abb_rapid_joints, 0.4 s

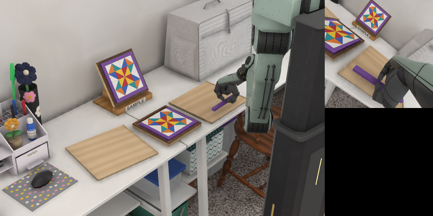R joints 45 10 98 29 -85 -50, 516 -278 57, 0 0 -100, 99 15 0, 2, tips 22 40 129, 24 69 131, 8 52 81, -13 49 72. Torso joints 624. Base. Camera -896 1241 1283, 66 -54 -53, -63 -78 1
MoveAbsJ [44.9,10.3,98.1,29.1,-84.7,-50.2], vmax, fine, tool0;
g_MoveTo 2.0;
Set_thumb [22.2,39.8,128.9];
Set_index [24.2,69.5,130.9];
Set_middle [8.4,52.2,81.1];
Set_ring [-13.5,48.9,72.4];
Set_torso [623.8];
Set_base [0.0,0.0,0.0];

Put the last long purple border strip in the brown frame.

MoveAbsJ [33.0,8.7,103.9,23.4,-83.9,-37.6], vmax, fine, tool0;
g_MoveTo 0.0;
Set_thumb [23.2,44.2,127.2];
Set_index [24.8,64.5,128.6];
Set_middle [8.4,53.3,76.7];
Set_ring [-13.5,50.5,68.4];
Set_base [-0.2,0.0,0.0];
